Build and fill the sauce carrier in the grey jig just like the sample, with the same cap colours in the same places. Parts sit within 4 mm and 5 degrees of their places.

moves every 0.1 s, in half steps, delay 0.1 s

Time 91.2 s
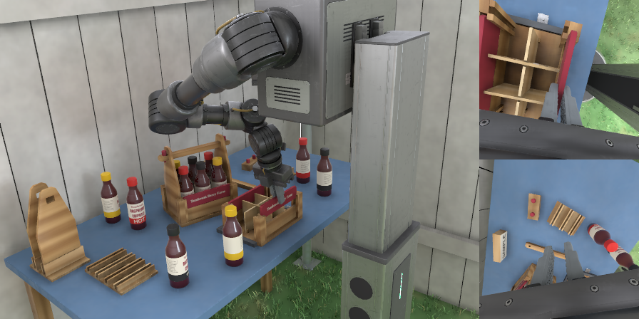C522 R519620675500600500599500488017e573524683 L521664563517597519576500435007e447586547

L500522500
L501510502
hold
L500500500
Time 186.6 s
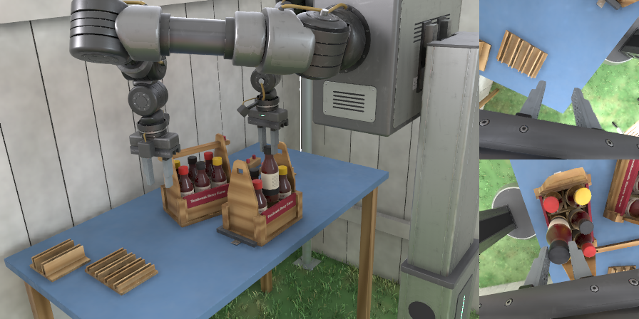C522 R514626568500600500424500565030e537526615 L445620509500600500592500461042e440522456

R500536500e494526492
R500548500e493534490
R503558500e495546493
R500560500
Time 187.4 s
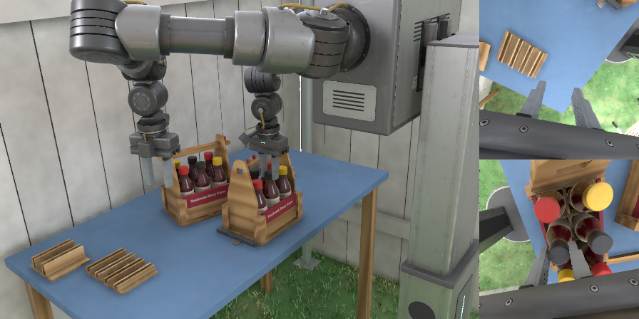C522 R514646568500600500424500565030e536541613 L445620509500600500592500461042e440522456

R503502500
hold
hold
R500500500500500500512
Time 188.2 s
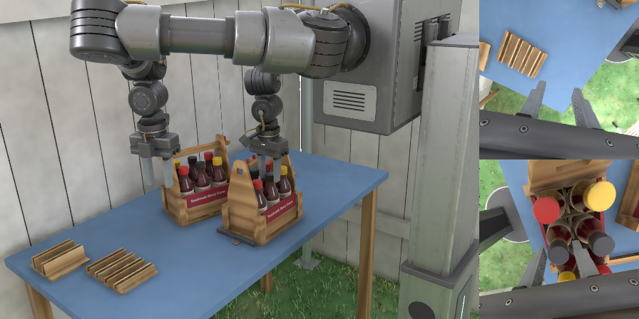C522 R514646568500600500424500565042e536542613 L445620509500600500592500461042e440522456

hold
R503482500
R503462500
R504436509500504500500
R511418519502510499503
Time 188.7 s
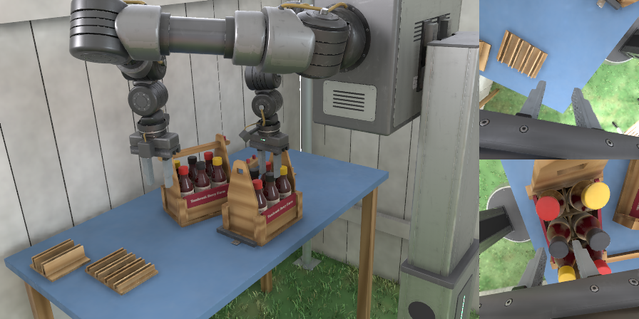C522 R514639569500600500425500566042e536537615 L445620509500600500592500461042e440522456

R526408543500522500500
R542412569500534500500
R555434591500544500500e574440583
R563460605500552500500
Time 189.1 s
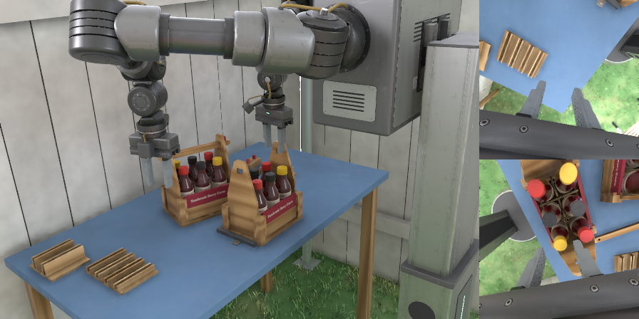C522 R521622581500600501440499580045e546523627 L445620509500600500592500461042e440522456

R566488610499556498500
R566510610499556498500
R565532608500554500500
R564546604502552499500
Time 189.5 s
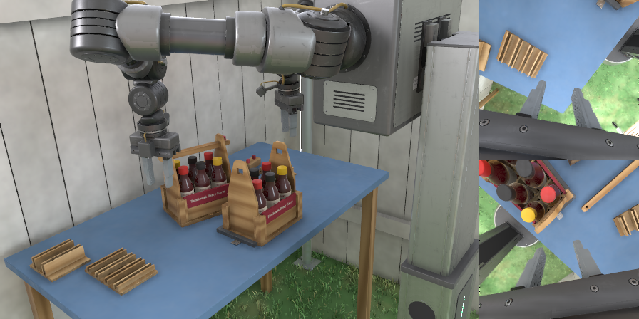C522 R533622600500600500471500596045e561522641 L445620509500600500592500461042e440522456

R563554602502552499500e595536555
R561556604500552500500e601534549
R562556601500552500500
R562556601500550500500
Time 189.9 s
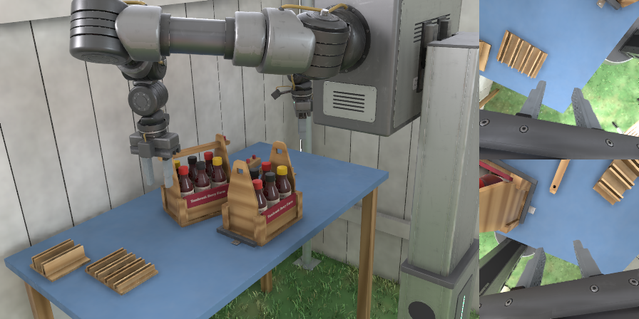C522 R547634624500600500512500599045e587531655 L445620509500600500592500461042e440522456

R563556602500552500500
R561554604500552500500
R560554602502552499500e590546512
R562556601503550500500e581544506
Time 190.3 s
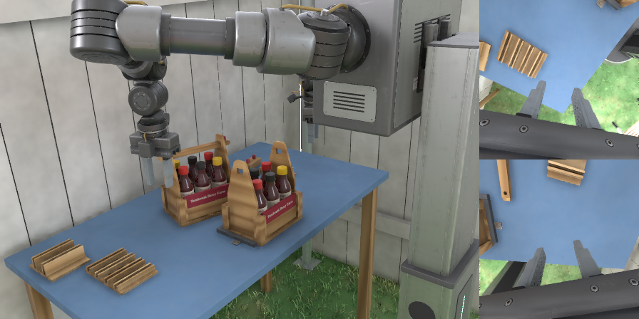C522 R559646645501600499546501589045e606540660 L445620509500600500592500461042e440522456

R562556601503552500500
R561554604501552502500
R560554602500552500500
R560554602502550499500
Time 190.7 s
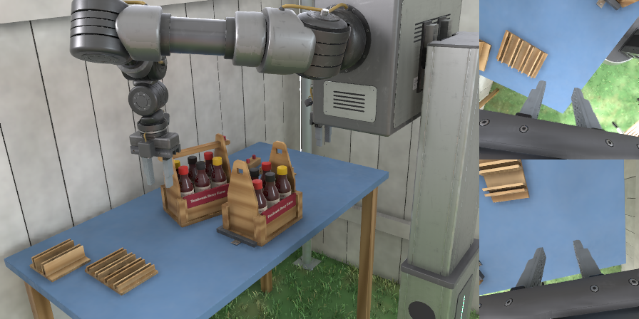C522 R572657666500600499575500566045e617547660 L445620509500600500592500461042e440522456

R560554602503550500500
R558554599503550500500
R554548589501546502500
R543540575501538502500
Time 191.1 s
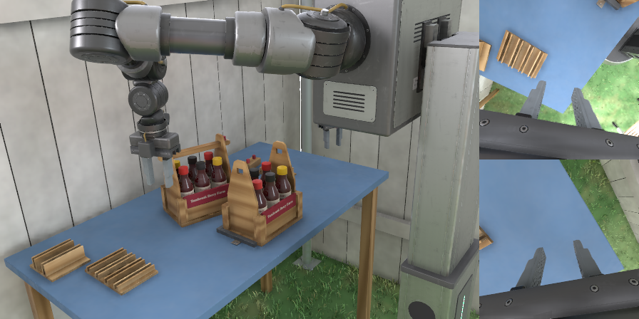C522 R584668686500600499593500536045e619556658 L445620509500600500592500461042e440522456

R530528552502526499500
R516518533502516499500
R506506515503508500500
hold
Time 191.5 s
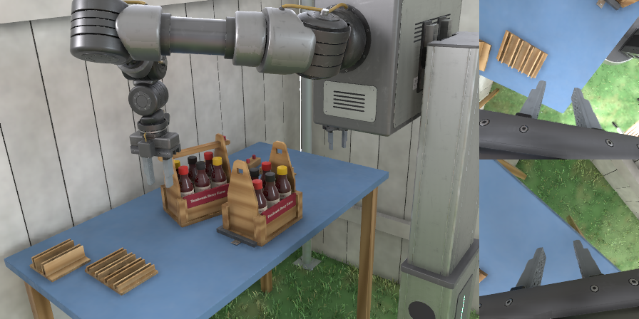C522 R588672694500600500597500523045e616560657 L445620509500600500592500461042e440522456

R500500500500500500500
hold
hold
hold
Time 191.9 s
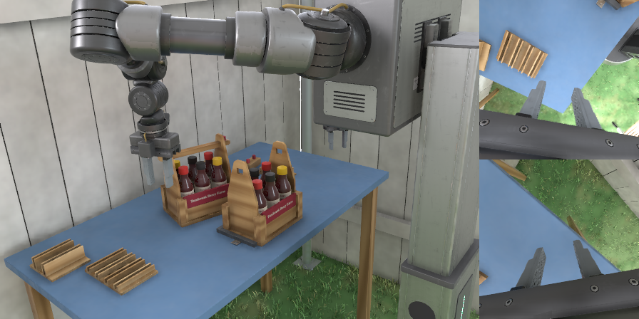C522 R588672694500600500597500523045e616561657 L445620509500600500592500461042e440522456

hold
hold
R499498498
hold
hold
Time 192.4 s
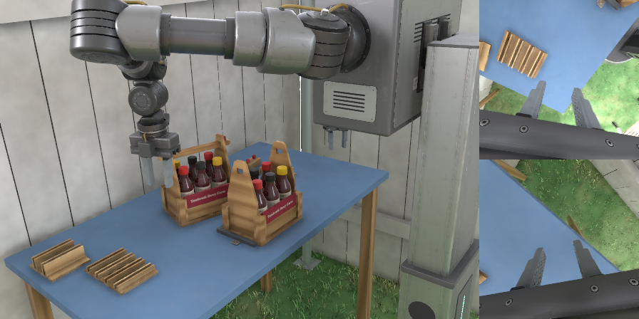C522 R588672693500600500597500523045e616560657 L445620509500600500592500461042e440522456

hold
B500500503
R500500500 B500500512
B500500525
R496500498 B500500539
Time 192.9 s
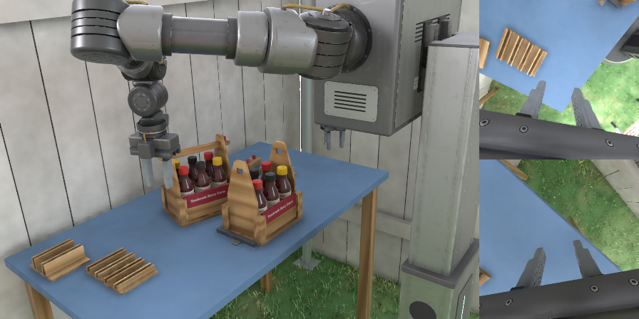C522 R584672694500600500597500525045e614560657 L445620506500600500593500463042e440522454

R493498497 L498500494 B500500550
B500500560
L499500496 B500500568
B500500572
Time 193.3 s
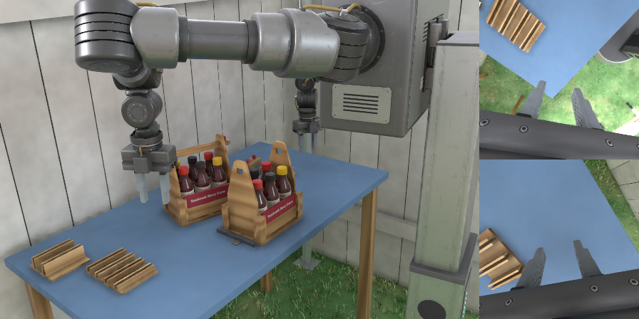C522 R548672689500600500590500543045e583561659 L447620478500600500598499481042e453522425

B500500574
R500500500 L502500499 B500500576
B500500573
B500500568
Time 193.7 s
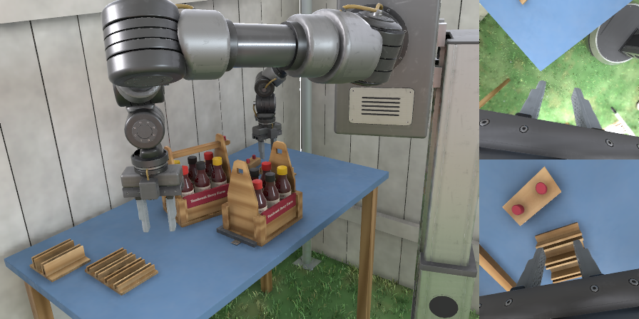C522 R507672675500600500578500562045e548561654 L457620447500600500600500504042e475522397

B500500561
B500500552
R502500503 L501498504 B500500541
B500500528
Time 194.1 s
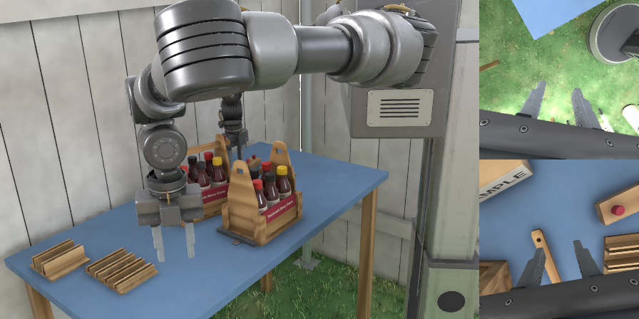C522 R481672660500600500567500574045e525561645 L467620427500600500598500520042e493522380

R502500503 B500500516
R505502504 L498500504
hold
hold
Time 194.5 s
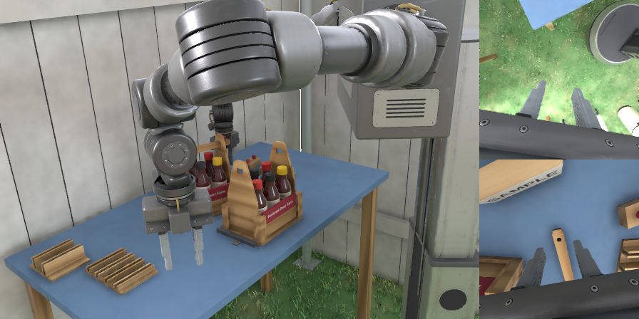C522 R478672657500600500565500576045e522561644 L469620424500600500597500522042e496522378

hold
R499498498
hold
hold
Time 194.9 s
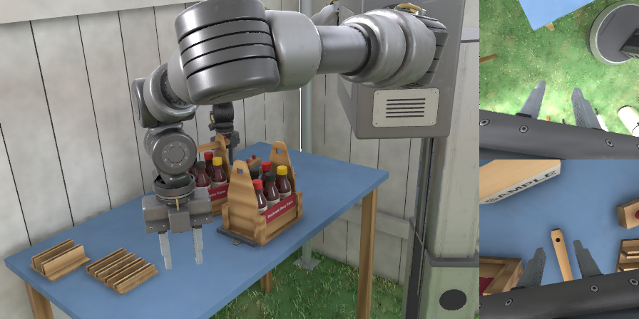C522 R478672657500600500565500576045e522561644 L469620424500600500597500522042e496522378

hold
R499512498
R498524497
R498528497
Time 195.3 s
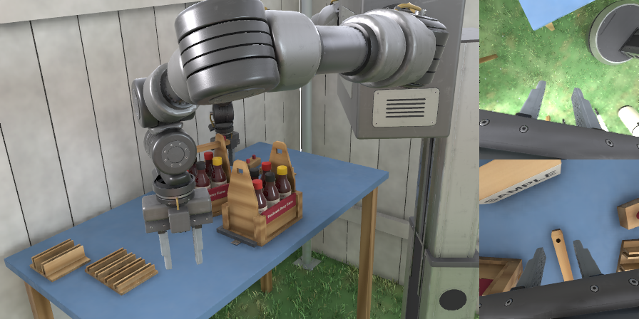C522 R477674657500600500565500576045e521562643 L469620424500600500597500522042e496522378

R499524498
R500514500
hold
hold
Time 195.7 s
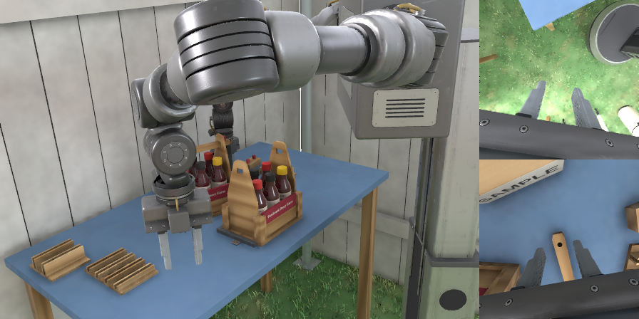C522 R477678657500600500565500576045e520565641 L469620424500600500597500522042e496522378

hold
R500500500
R499506498
R499516498
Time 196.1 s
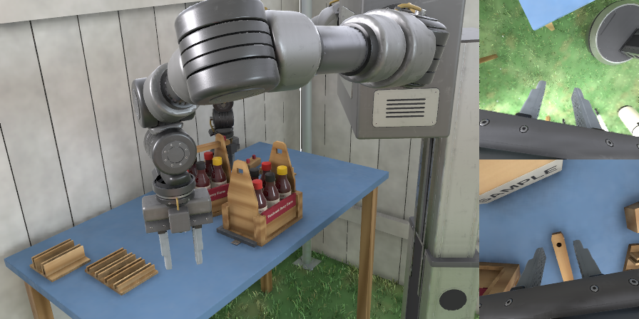C522 R477678657500600500565500576045e520566640 L469620424500600500597500522042e496522378

R502528499
R502536499
R500536500
R499528498
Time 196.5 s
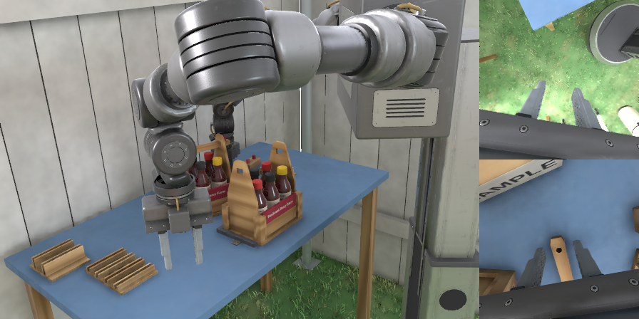C522 R477684657500600500565500576045e518572636 L469620424500600500597500522042e496522378

R500518500
R500508500
hold
hold
